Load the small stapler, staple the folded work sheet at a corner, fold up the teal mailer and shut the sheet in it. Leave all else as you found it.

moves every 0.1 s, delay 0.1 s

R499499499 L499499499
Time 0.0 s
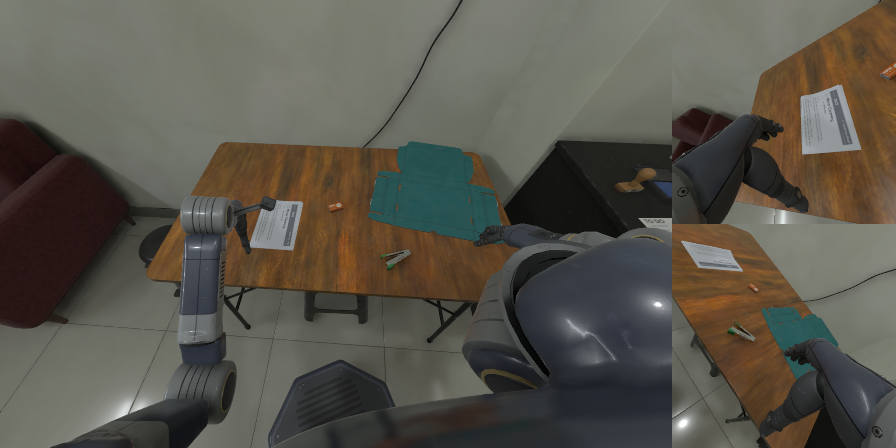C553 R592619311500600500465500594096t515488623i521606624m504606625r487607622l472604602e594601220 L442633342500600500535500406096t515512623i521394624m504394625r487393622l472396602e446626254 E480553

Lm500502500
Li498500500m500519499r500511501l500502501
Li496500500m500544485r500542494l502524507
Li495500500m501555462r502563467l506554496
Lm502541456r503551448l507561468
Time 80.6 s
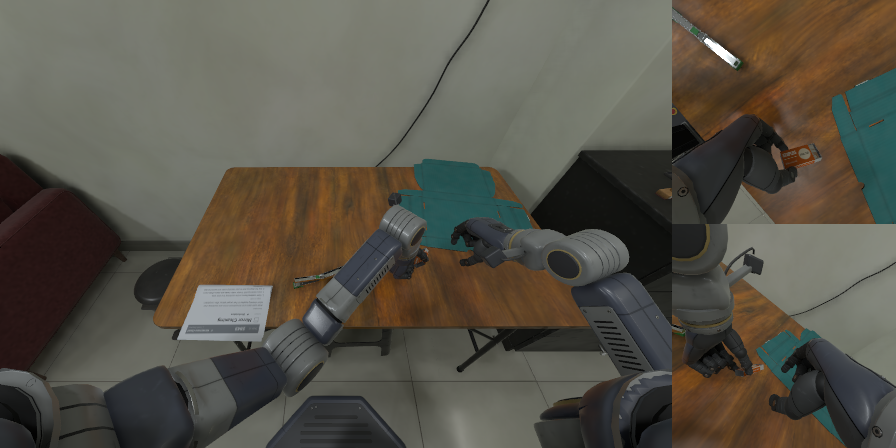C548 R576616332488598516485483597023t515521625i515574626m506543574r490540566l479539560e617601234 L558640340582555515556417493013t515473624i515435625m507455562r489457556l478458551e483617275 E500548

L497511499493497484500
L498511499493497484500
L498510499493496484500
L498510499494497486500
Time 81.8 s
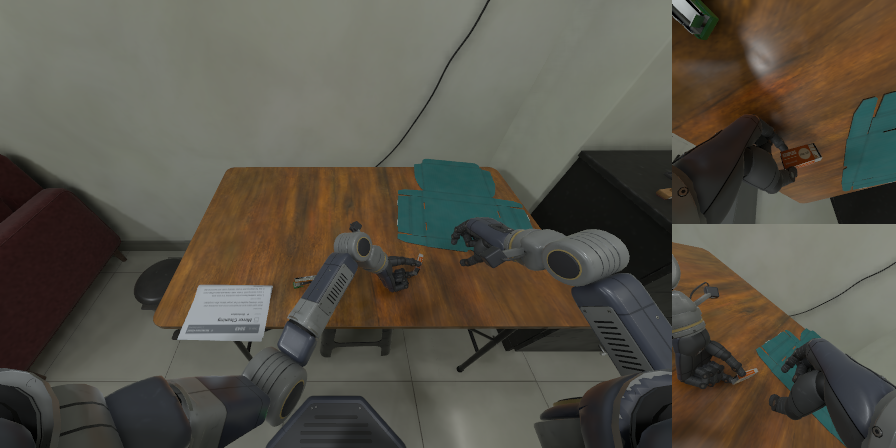C548 R576616332488598516485483597023t515521625i515574626m506543574r490540566l479539560e617601234 L558649340597518517515402516013t515473624i515435625m507455562r489457556l478458551e475624267 E500548

L499499499499499497500
L499500499498499496500
L499499499498499496500
hold
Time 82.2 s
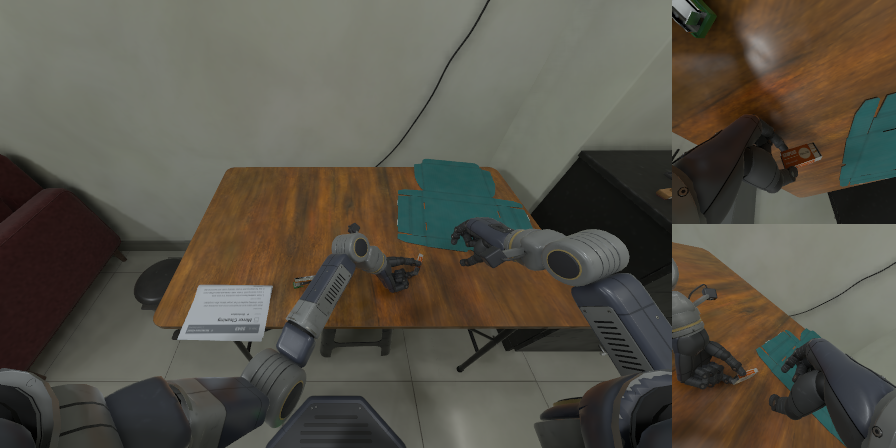C548 R576616332488598516485483597023t515521625i515574626m506543574r490540566l479539560e617601234 L558649340598513518510402519013t516473625i515435625m507455562r489457556l478458551e475625267 E500548

L499499499500500499500
hold
hold
hold
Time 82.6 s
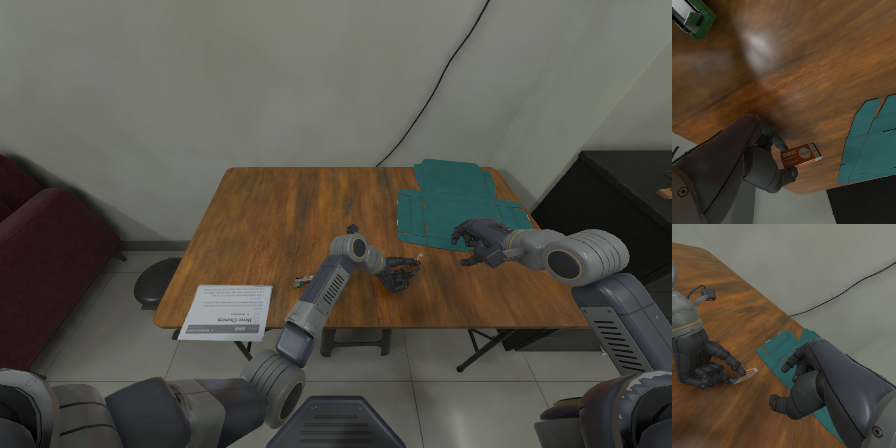C548 R576616332488598516485483597023t515521625i515574626m506543574r490540566l479539560e617601234 L558649340598512518509402519013t516473625i515435625m507455562r489457556l478458551e475625267 E500548

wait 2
L500499499500500499500
L500499499499499497500
L499499499498499497500
L499498499499499497500
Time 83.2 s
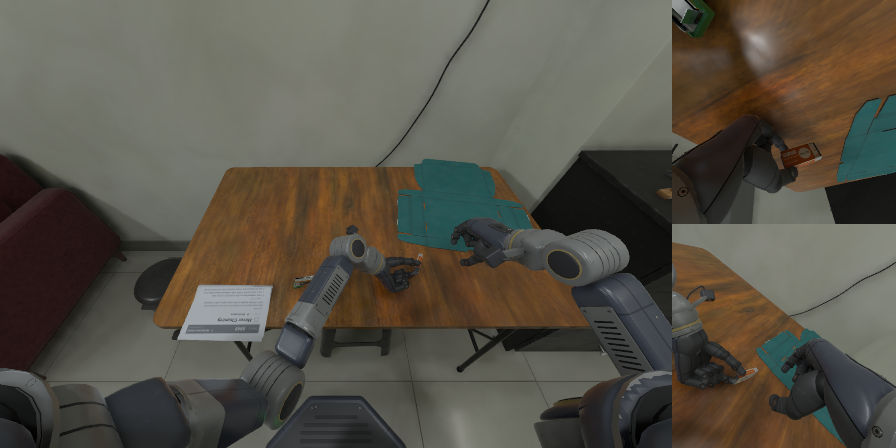C548 R576616332488598516485483597023t515521625i515574626m506543574r490540566l479539560e617601234 L558649340598510518506402520013t516473625i515435625m507455562r489457556l478458551e475625266 E500548

hold
L499499499500500499500
hold
hold
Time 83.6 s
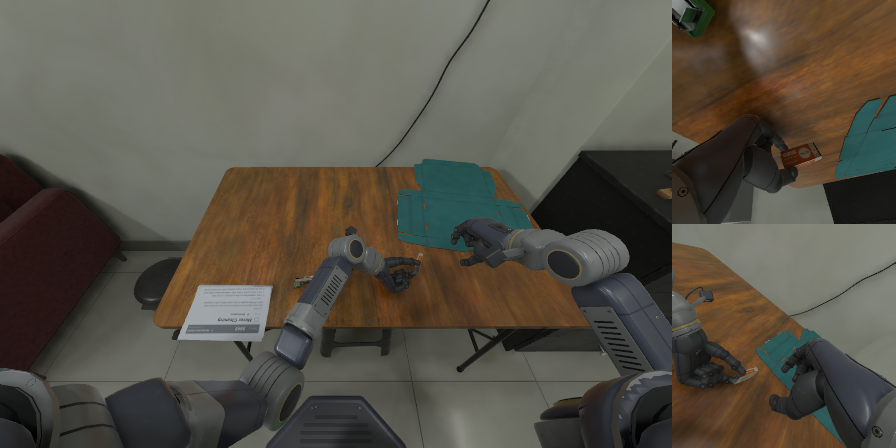C548 R576616332488598516485483597023t515521625i515574626m506543574r490540566l479539560e617601234 L558648340598508519504402521013t516473625i515435625m507455562r489457556l478458551e474625266 E500548

hold
hold
hold
L499499499499500499500
L499499499499500497500
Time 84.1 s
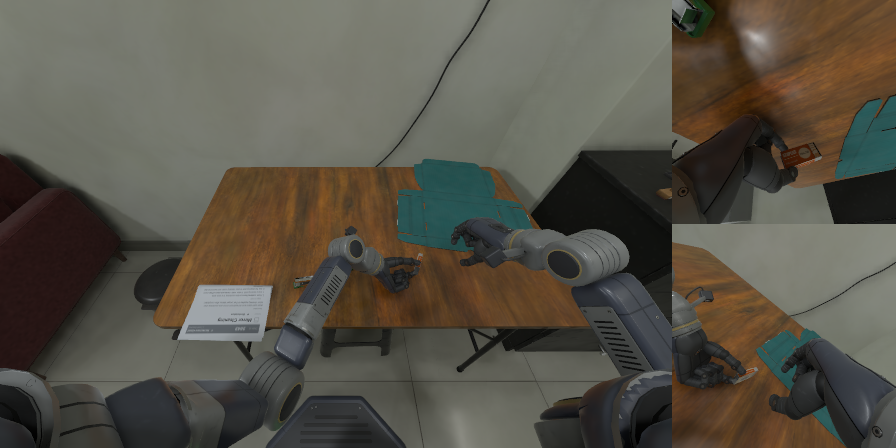C548 R576616332488598516485483597023t515521625i515574626m506543574r490540566l479539560e617601234 L558648340598508519504402521013t516473625i515435625m507455562r489457556l478458551e474625266 E500548

L499499499499499497500
L499499499499499497500t500486496
hold
hold
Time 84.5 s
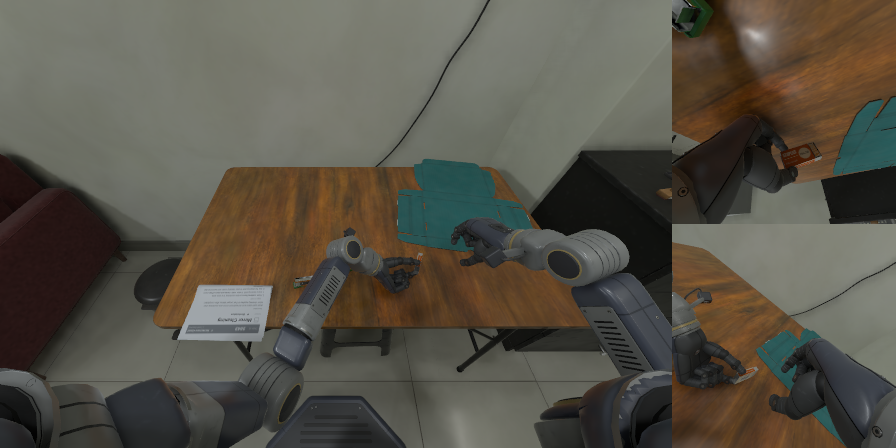C548 R576616332488598516485483597023t515521625i515574626m506543574r490540566l479539560e617601234 L558648340598504519499403523013t516473625i515435625m507455562r489457556l478458551e474626265 E500548

hold
hold
hold
hold
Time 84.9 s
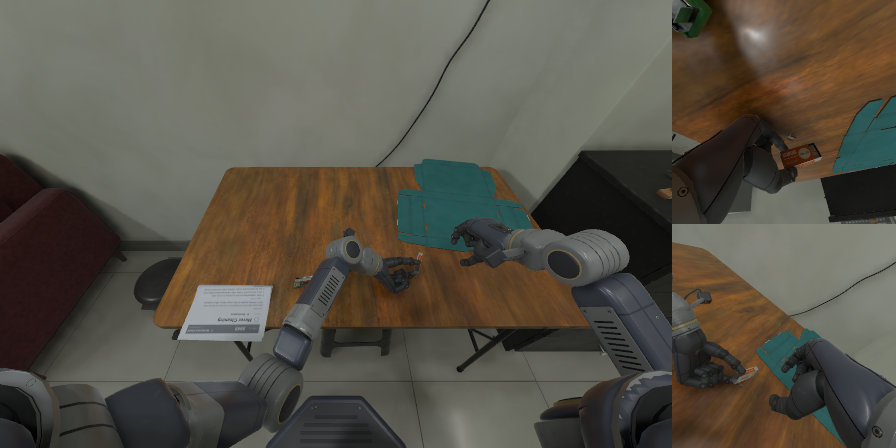C548 R576616332488598516485483597023t515521625i515574626m506543574r490540566l479539560e617601234 L558648340598504519499403523013t516473624i515435625m507455562r489457556l478458551e474626265 E500548

hold
hold
R497501502499500501500t500497500i500502500 L499498499504500503500
R495503505499499502500 L499496499508501506500
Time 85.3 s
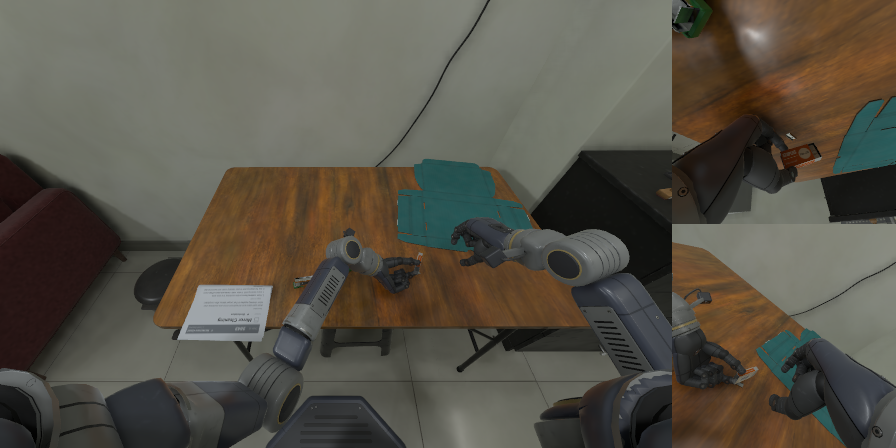C548 R576617332488598516485483597023t515521625i515574626m506543574r490540566l479539560e617601234 L558648340598504519500402522013t516473624i515435625m507455562r489457556l478458551e474626265 E500548

R494504507499499502500 L500495498511502508500
R493505508498499502500 L500494498514501509500
R492506509498499502500 L499494499515501510500
R492507510498500503500 L499493499515501511500
